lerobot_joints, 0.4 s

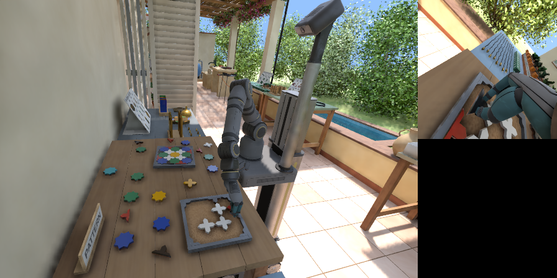R joints -16 28 39 108 14 21 -51, 311 402 47, 0 -1 -100, 6 100 -1, 6, tips 13 25 105, 13 51 106, 6 37 56. Torso joints 526. Base. Camera 547 849 561, -24 -87 -43, -97 24 7
{"j1.pos": -15.7, "j2.pos": 28.5, "j3.pos": 39.2, "j4.pos": 107.7, "j5.pos": 13.7, "j6.pos": 20.5, "j7.pos": -51.4, "grip.pos": 7, "thumb_x.pos": 12.6, "thumb_y.pos": 25.5, "thumb_z.pos": 104.5, "index_x.pos": 12.9, "index_y.pos": 50.6, "index_z.pos": 106.1, "middle_x.pos": 5.5, "middle_y.pos": 37.1, "middle_z.pos": 56.0, "t1.pos": 525.7, "forward.pos": 0.0, "left.pos": 0.0, "turn_left.pos": 0.0}

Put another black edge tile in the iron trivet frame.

{"j1.pos": -18.0, "j2.pos": 32.1, "j3.pos": 39.3, "j4.pos": 104.2, "j5.pos": 11.9, "j6.pos": 22.0, "j7.pos": -52.9, "grip.pos": 0, "thumb_x.pos": 12.7, "thumb_y.pos": 32.9, "thumb_z.pos": 103.0, "index_x.pos": 13.9, "index_y.pos": 43.4, "index_z.pos": 104.1, "middle_x.pos": 5.5, "middle_y.pos": 37.1, "middle_z.pos": 55.8, "t1.pos": 525.7, "forward.pos": 0.0, "left.pos": -0.1, "turn_left.pos": 0.0}
